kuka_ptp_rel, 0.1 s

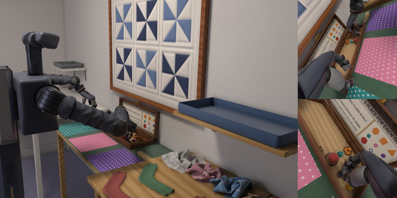R joints 62 14 -78 82 39 -60 40, 588 52 52, 0 0 -100, 86 51 0, 6, tips 14 37 124, 24 57 125, 5 59 125, -11 43 56, -22 42 51. L joints 45 89 -50 115 101 -50 -24, 445 355 178, 0 0 -100, -72 70 0, 29, tips 14 -25 125, 24 -69 125, 7 -69 125, -10 -40 66, -21 -39 60. Torso joints 631. Base. Camera -215 -1473 705, 52 82 -23, 85 -53 1

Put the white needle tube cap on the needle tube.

R: GRIP(0.0)
R: SET_thumb({thumb_x -0.8, thumb_y -5.7, thumb_z 2.1})
R: SET_index({index_x 0.5, index_y 3.0, index_z 1.0})
R: SET_middle({middle_x -0.1, middle_y 3.8, middle_z 1.5})
L: GRIP(29.3)
